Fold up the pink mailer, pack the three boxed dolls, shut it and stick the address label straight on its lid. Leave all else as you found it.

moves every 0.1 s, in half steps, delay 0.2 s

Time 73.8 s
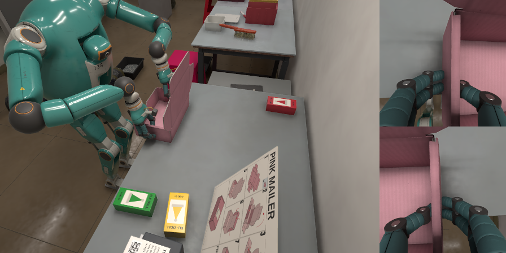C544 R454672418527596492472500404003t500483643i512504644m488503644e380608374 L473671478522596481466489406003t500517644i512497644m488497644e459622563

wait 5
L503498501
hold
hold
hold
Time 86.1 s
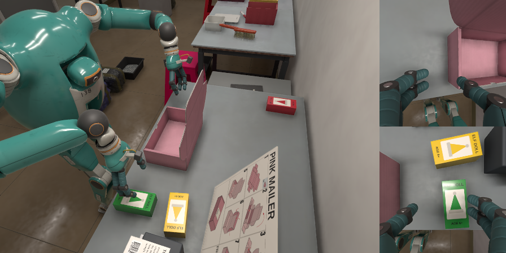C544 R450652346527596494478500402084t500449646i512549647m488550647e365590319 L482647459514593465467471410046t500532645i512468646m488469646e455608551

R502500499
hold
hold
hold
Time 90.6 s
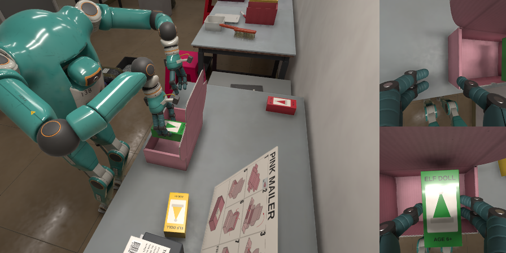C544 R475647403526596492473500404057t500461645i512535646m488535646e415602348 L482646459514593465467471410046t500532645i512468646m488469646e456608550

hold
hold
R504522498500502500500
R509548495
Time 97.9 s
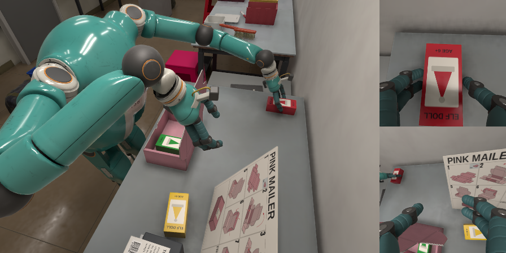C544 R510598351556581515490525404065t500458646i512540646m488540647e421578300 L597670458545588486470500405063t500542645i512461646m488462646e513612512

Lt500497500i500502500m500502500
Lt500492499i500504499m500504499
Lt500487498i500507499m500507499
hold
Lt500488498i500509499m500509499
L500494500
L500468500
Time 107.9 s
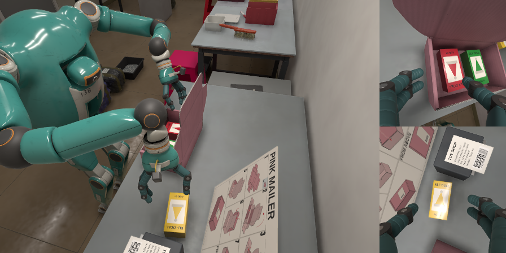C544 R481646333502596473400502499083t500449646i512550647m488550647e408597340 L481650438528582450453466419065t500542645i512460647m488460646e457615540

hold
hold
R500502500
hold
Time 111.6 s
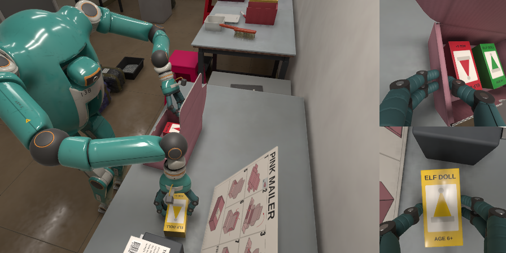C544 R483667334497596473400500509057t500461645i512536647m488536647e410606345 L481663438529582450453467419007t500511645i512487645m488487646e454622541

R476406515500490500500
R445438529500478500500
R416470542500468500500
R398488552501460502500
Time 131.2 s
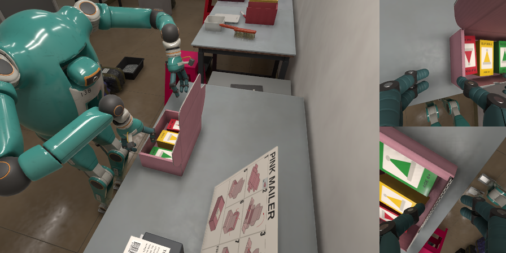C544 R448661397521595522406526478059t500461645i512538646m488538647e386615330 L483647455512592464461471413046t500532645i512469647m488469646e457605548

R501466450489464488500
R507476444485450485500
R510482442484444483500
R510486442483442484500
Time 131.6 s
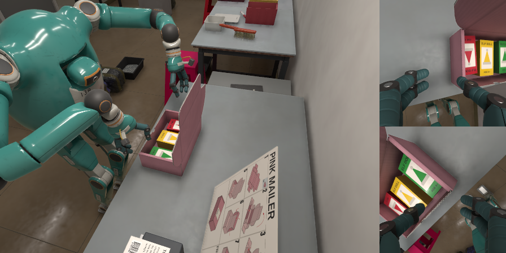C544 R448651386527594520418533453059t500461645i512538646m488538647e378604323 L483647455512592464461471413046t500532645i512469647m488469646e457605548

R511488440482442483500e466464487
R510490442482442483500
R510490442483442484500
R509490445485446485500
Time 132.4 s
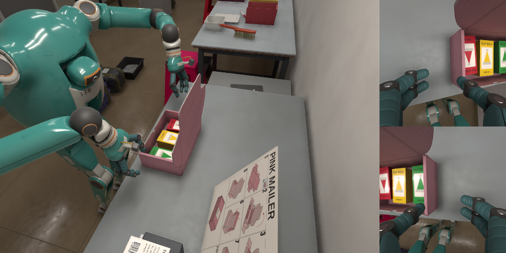C544 R452647366532593521475530408059t500461645i512538646m488538647e367594319 L483647455512592464461471413046t500532645i512469647m488469646e457605548

R500502509499500503500t500496500i500504500m500504500
R503514548497500520500t500492500i500508500m500508500
R507526585492498536500
R509538586492498536500m500505500
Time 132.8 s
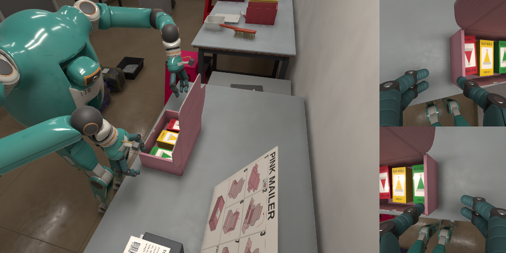C544 R452648370526594520473527408066t500458645i512541647m488541647e372596321 L483647455512593464461471413046t500532645i512469647m488469646e457605548

R505548565495500530500
R499556537501500522500
R498556517503500514500
R495550507502500508500
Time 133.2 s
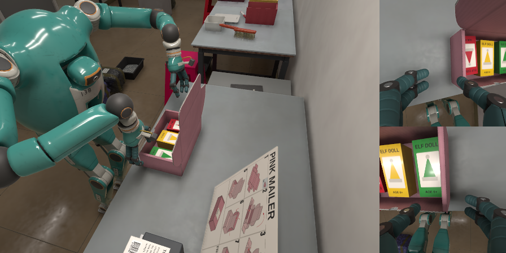C544 R453658384504599517469517406075t500453645i512545646m488546647e390605329 L483647456512593464461471413046t500532645i512469647m488469646e457605548

R494538506
R495520503
hold
hold
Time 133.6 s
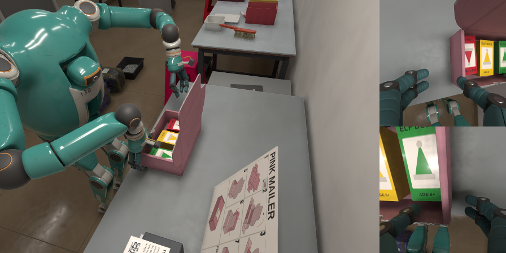C544 R451666385500598517469517407075t500453645i512545646m488546647e391608331 L483647455512592464461471413046t500532645i512469647m488469646e457605548

hold
R498502501
R497508499502502499500
R497518499
R499522498500500500500
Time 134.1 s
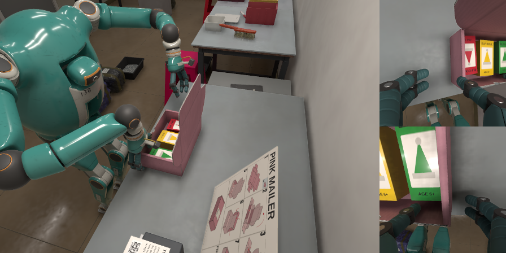C544 R451667386501598518469517407075t500453645i512546646m488546647e390609330 L483647455512592464461471413046t500532645i512469647m488469646e457605548

R500516500
R501506502
R505500502
R511500503
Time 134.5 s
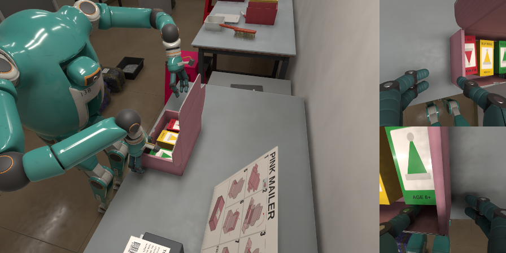C544 R451670385501598518468517407075t500453645i512546646m488546647e390611331 L483647455512593464461471413046t500532645i512469647m488469646e457605548

R514500504
R514500504
R515500503
R514500504
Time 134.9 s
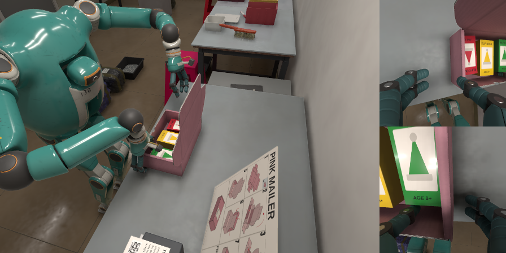C544 R453670386501598518468517407075t500453645i512546646m488546647e391611332 L483647455512593464461471413046t500532645i512469647m488469646e457605548

hold
Rt500499500
hold
R502500499
R500496500t500504500i500496500m500496500 L502498499502502499500
R497482499t500512500i500488500m500488500 L514486492505510497500
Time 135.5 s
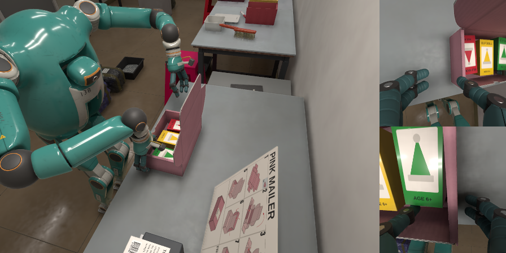C544 R455670387501598518468517407075t500453645i512546646m488546647e393611333 L483647455512592464461471413046t500532645i512469647m488469646e457605548

R494462497t500512500i500488500m500488500 L526472486507520496500
R494440485502500495500t500503500i500499500m500499500 L533468485509524495500
R495422469502498487500t500504500i500497500m500497500 L534466484510524493500
R499418446503496476500i500496500m500496500 L533466485510524493500
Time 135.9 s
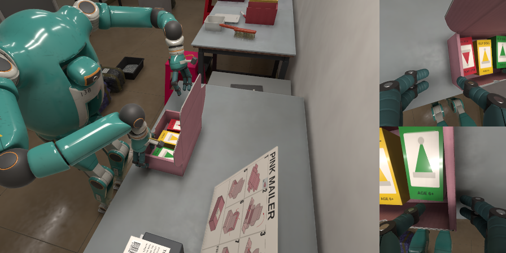C544 R454665386501598518468518407055t500463646i512536647m488536647e393609332 L487643454510594466452475416046t500532645i512469647m488469646e459603544

R506420431502494465500i500497500m500497500 L533466485508526494500
R519424429500486466500t500508499i500494499m500494499 L532466483509526495500
R532430437496474475500t500502500i500499500m500498500 L533466485511524494500
R551434448490460485500t500505499i500495499m500495499 L533468485510524493500
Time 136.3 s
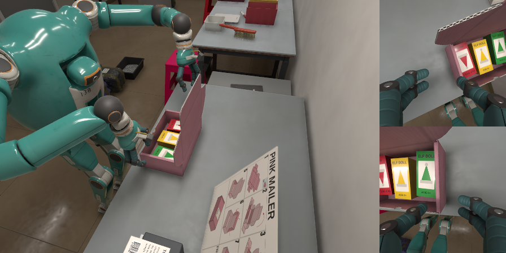C544 R455647374521596520476525406051t500466646i512534647m488534647e381599324 L494636450509595471436483425046t500532645i512469647m488469646e463598536

R568436457483450493500t500498500i500500501m500500501 L533468485508524494500
R574440465478444498500m500501500 L534466484509524495500
R573446470478444501500 L535468481510524493500
R568464480479452500500 L530482475508520494500
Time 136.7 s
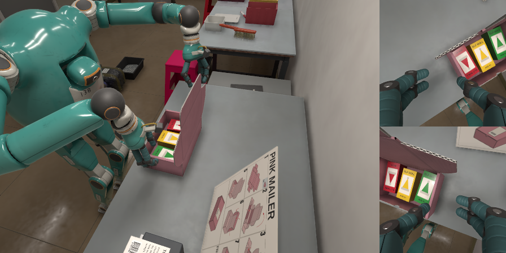C544 R468632363524595519509517402044t500469645i512531646m488531647e383593324 L501628447508597476422491438046t500532645i512469647m488469646e466592528

R562484497484464500500 L522500468507514496500
R550512521491480500500 L511522456504508498500
R537532539 L502534449
R524532537500510500500 L497530456498488501500
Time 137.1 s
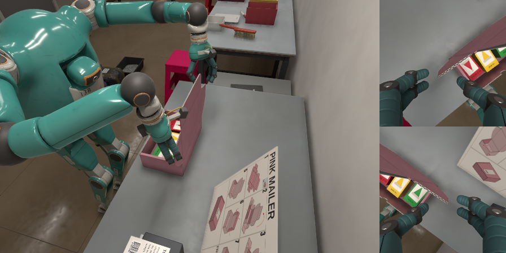C544 R482626360518597513540505409047t500468645i512532647m488532646e400589333 L507626441508598480414496449046t500532645i512469647m488469646e467587517

R514516526503524501500 L495516469496476502500
R505504518506536503500 L495504482496466505500
R500500509508542502500 L496500493495458507500
R495498503508548502500 L493498499494452506500
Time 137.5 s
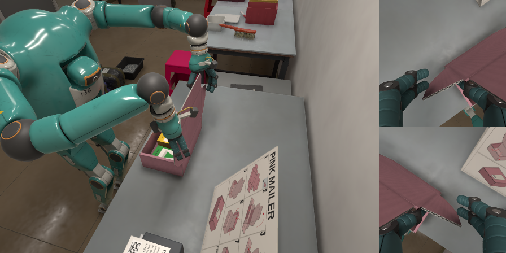C544 R487632367518598512530506405047t500467645i512532647m488532646e406591338 L506631432508598480420494440046t500532645i512469647m488469646e467589509

R488498502509550500500 L487498505493450504500
R485496506508550498500 L484498504491450505500
R486496508510552497500m500499500 L483496502488450504500
R485496510512552498500 L482496500487448505500
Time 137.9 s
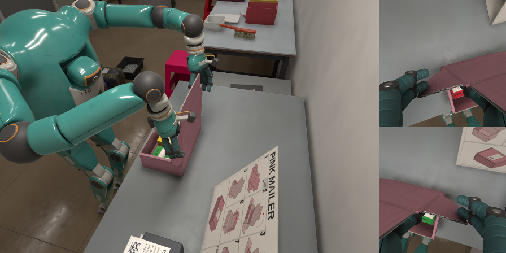C544 R485631368522597511495513401048t500467645i512532647m488532646e404592336 L505631432512597479447488416047t500533645i512469647m488468646e467590510

R483496516517552498500 L478496498485448506500m500502500e500518518
R482494521519548497500 L473494492481454508500
R481494528520540494500t500500501 L467494486480460509500
R485492535519524492500m500496500 L466492479480476506500m500504500
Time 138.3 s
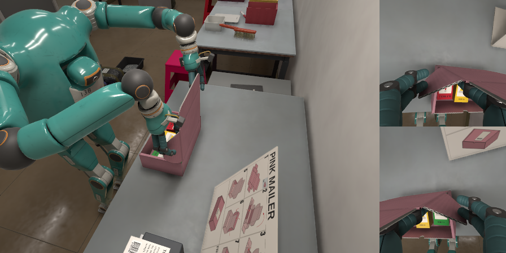C544 R482630371528595512459523412047t500468645i512532647m488533647e400593333 L500630432517595475482478404047t500532645i512469647m488467647e467593515

R490494541518508491500 L467496472481492503500m500506500
R498496544518500491500m500493500 L471496468480500501500m500507500
R503496539516498492500m500492499 L478498467480502501500m500507499
R503498523511498494500 L489498479488502502500m500507499
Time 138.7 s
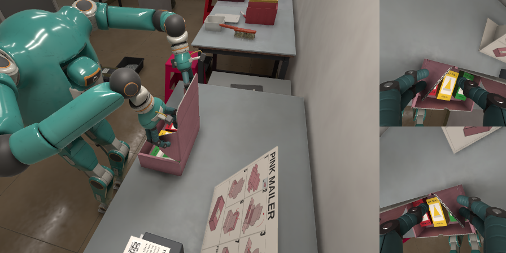C544 R479629380536591521449538423048t500468646i512532647m488535647e396597331 L493629426518591462497462407048t500532645i512469647m488466647e466598518

R500498509t500500499m500492498 Lm500507499
L499500498
Lm500506499
Rt500499500i500501500 Lt500501500i500499500m500505499
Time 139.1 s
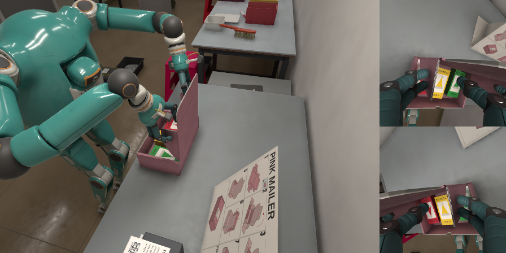C544 R479628383538589526451543424047t500468645i512532647m488532647e395598331 L491628424517589457497457410046t500532645i512469647m488468647e466599518

R495494487494500506500t500498500i500502499m500496499 L503494514506498499500t500502500i500498500m500503499
R484484466485502510500m500497499 L508484536518498500500m500502499
R477464458482502512500i500501500 L509466547520498499500m500501499
R478446462487502509500m500499500 L505448543516498500500
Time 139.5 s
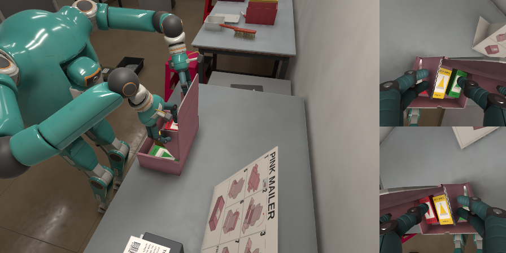C544 R478627379535591521449537422048t500466645i512533646m488530646e395596330 L492627427517591463497463407048t500534645i512468647m488470646e466597518

R486436474496508509500m500501500 L510446536509494504500m500499499
R494436485507516512500m500503501 L521458532504486512500m500498500
R504440495517526518500m500504501 L537480530499476523500m500497501
R514444504527538524500 L551496527492466532500
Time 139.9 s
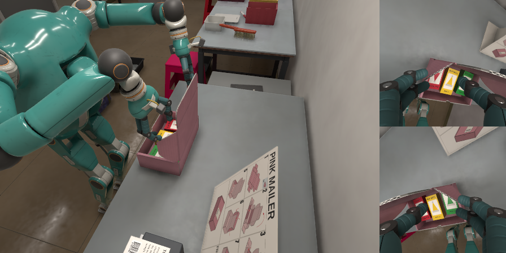C544 R474614373529594515442530425049t500466645i512533647m488530646e397587330 L495617436516594471503470405048t500534645i512467647m488469646e467589520

R516448509530544527500 L558508528489460535500
R517452511532544526500 L560514527490456537500m500499500
R521460514531542524500 L542510519492468527500
R525472516531542524500 L517504507
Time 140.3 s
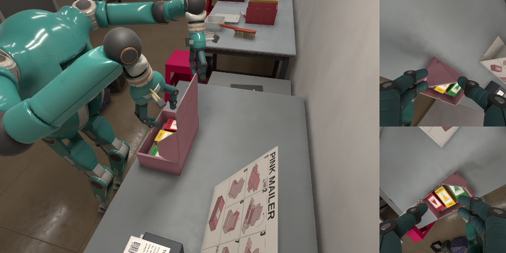C544 R477603375517594529417530453050t500466645i512533647m488533647e404582336 L506618442499594467538470413050t500534645i512467647m488467647e467589519

R530482523532544526500
R535494527532544526500 L500498500500500500500
R538500529532544526500
R540502529531544524500 L500500500
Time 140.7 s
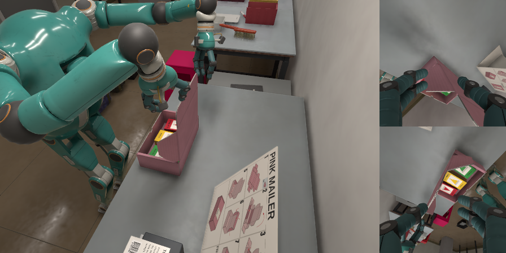C544 R483598380511588546402518489050t500466645i512533647m488533647e411581342 L508618443496594465544470415050t500534645i512467647m488467647e467589518

R540502529531544524500
R538504529531544524500
R528504523524534519500
hold
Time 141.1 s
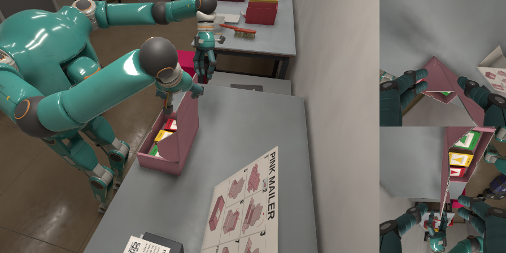C544 R491598386513579560402500520050t500466645i512533647m488533647e415582346 L508618443496594465544470415050t500534645i512467647m488467647e467589518

hold
hold
R499504503i500499500m500499500 Li500501500m500501500
R492518515498500496500t500504500i500495500m500495500 Lt500498500i500502500m500502500
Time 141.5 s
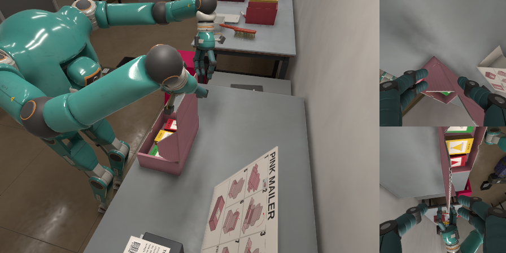C544 R493599388514575564405493530050t500466645i512533647m488533647e416584347 L508618443496594465544470415050t500534645i512467647m488467647e467589518

R485534528499498494500 Lt500491499i500507499m500507499
R491544534t500505500i500495500m500495500 Lt500497500i500502500m500502500
R504544537t500505500i500494500m500495500 Lt500491498i500508499m500508499
R507528526500500500500t500504500i500495500m500495500 Lt500502501i500499501m500499501
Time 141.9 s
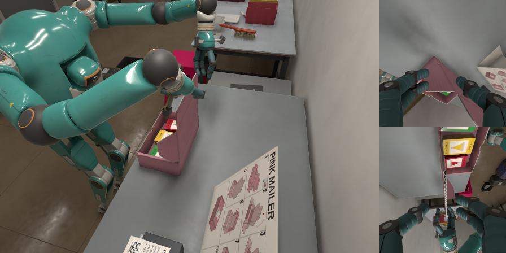C544 R492604392516575564405496529043t500469645i512529647m488529647e414588345 L508618443496594465544470415041t500529645i512471646m488470646e467589518

Rt500504500i500495500m500495500 Lt500503501
Rt500504500i500494500m500495500
Rt500504500i500494500m500495500 Li500498500m500499500
Rt500504500i500494500m500495500
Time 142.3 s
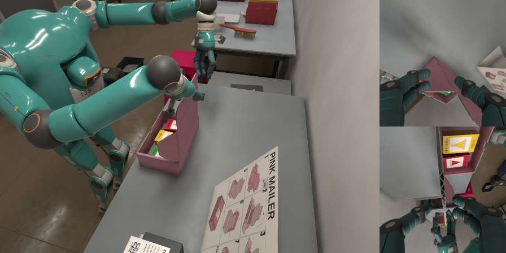C544 R492608397516575564405496529032t500474645i512524647m488524647e414591346 L509618443496594465544470415041t500530645i512471647m488471647e467589518

R500500500t500504500i500494500m500495500
Rt500504500i500494500m500495500
Rt500504500i500494500m500495500
Rt500504501i500494500m500495500
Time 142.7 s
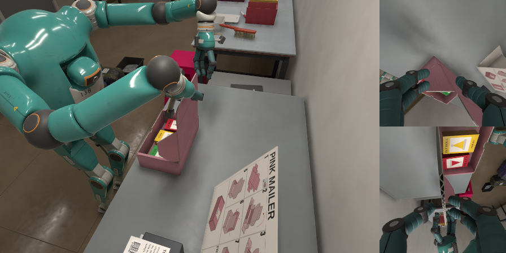C544 R492608397516575564405496529019t500480645i512516647m488517647e414591345 L508618443496594465544470415043t500531646i512470647m488470647e467589518

Rt500504501i500494500m500494500
Rt500505500i500494500m500494500
Rt500506500i500494500m500494500
Rt500506500m500494500
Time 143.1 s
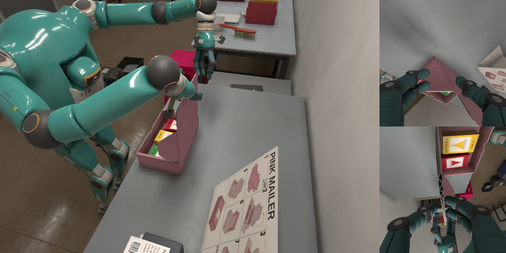C544 R492608397516575564405496529008t500485646i512509647m488511647e414591345 L508618443496594465544470415043t500531646i512470647m488470647e467589518

R498500501498500496500t500506500m500495500
R490502503492500477500t500502499i500498499m500499499
R479504507486500457500t500510495i500490495m500493496
R468506508483500446500t500519490i500483492m500486493
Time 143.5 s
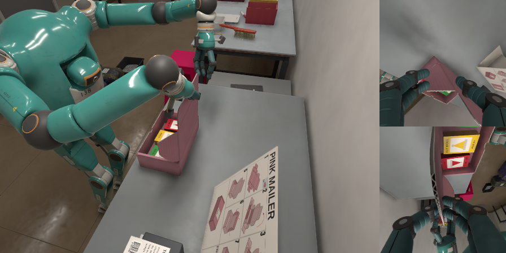C544 R492608397519575563404499529000t500489646i512506648m488507647e414592345 L509618443496594465544470415043t500531646i512470647m488470647e467589518

R468510508481500442500t500525485i500479488m500483491
R470514507480500441500m500485492
R472520508480500441500i500478488m500486493e427540462
R474526507479500439500m500487494e428548470
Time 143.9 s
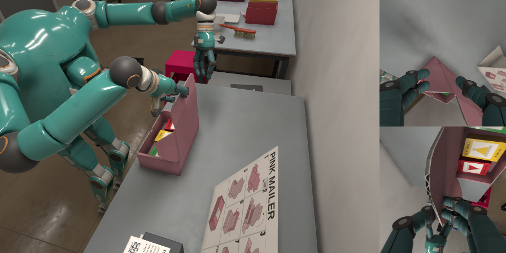C544 R486609399549569553413541527000t500490645i512506647m488503645e400597333 L508618443496594465544470415043t500531646i512470647m488470647e467589518

R478534505480500441500m500489495
R481540503480498441500
R486544503480498441500
R489546501480500441500
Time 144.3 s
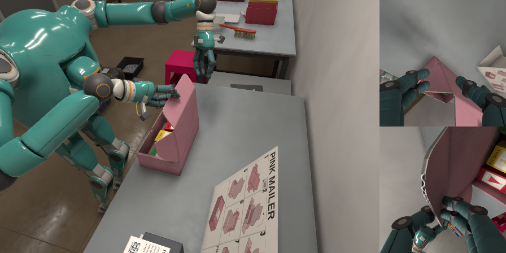C544 R481612400576546545441579519000t500489646i512505646m488501645e385606327 L508618443496594465544470416043t500531646i512470647m488470647e467589518

R492544502480500441500i500480490e439626539
R495544503480500441500e436642563
R500546500480500441500e436638584
R506546499480502441500e445614588
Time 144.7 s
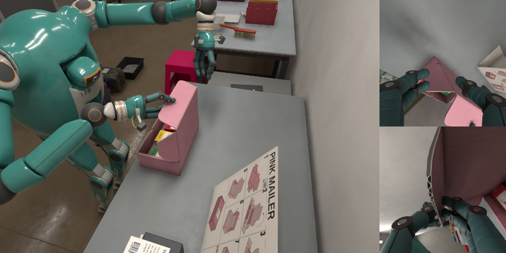C544 R478619401590513542483598506000t500489645i512504646m488503645e371627330 L508618443496594465544470415043t500531646i512470647m488470647e467589518

R510546497480502441500e463582576
R512546496480502441500
R514540492483502443500m500487493
R511528494488502465500
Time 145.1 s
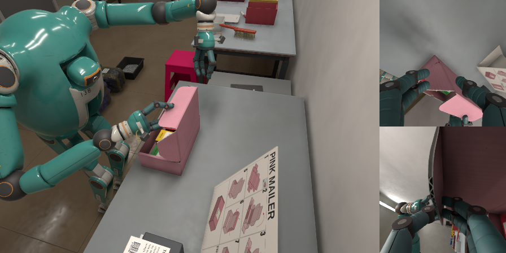C544 R479625401588478543528596492000t500489645i512504646m488503646e360650346 L508618443496594465544470415043t500531646i512470647m488470647e467589518

hold
hold
hold
R500494496510502527500t500514494i500490496m500493497
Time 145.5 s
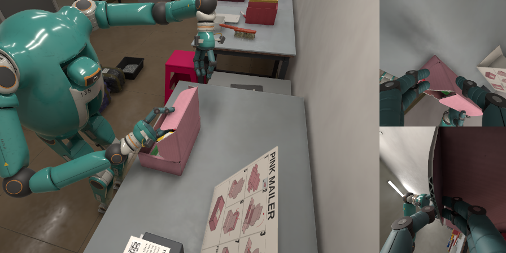C544 R480628401582462544548587485000t500490645i512504646m488503646e361654351 L508618443496594465544470415043t500531646i512470647m488470647e467589518

R496480497516502552500t500501500i500499500m500499500
R492472502519500562500t500498500i500501500m500501500e495496496
R491470500519500562500t500498500i500503500m500503500e513502507
R487468498519500562500t500498499i500504499m500504499e532492497
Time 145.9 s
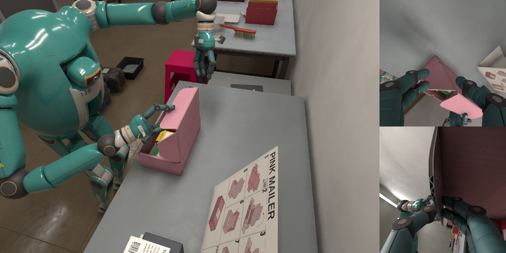C544 R479625400589480541525597492000t500488646i512505647m488504646e359653349 L508618443496594465544470415043t500531646i512470647m488470647e467589518

R484462488519500562500t500494499i500511500m500511500
R465452469516500560500t500484499i500518500m500519501
R448442448509498559500t500479499i500521500m500521501
R450444423494490557500t500487500i500515500
